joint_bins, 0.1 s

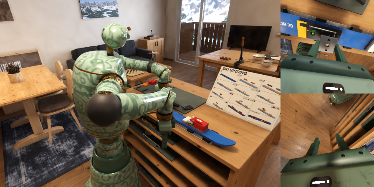R joints 32 108 -32 143 119 -86 79, 282 -372 129, 0 0 -100, 17 98 0, 54. L joints 82 16 -80 112 121 -125 -13, 386 17 91, 0 0 -100, 50 -87 0, 49. Torso joints 300. Base. Camera 112 -943 653, 12 89 -44, 99 -15 -4

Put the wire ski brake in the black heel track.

128 128 128 128 128 128 128 125 127 127 129 124 127 128 124 90 128 128 128 128
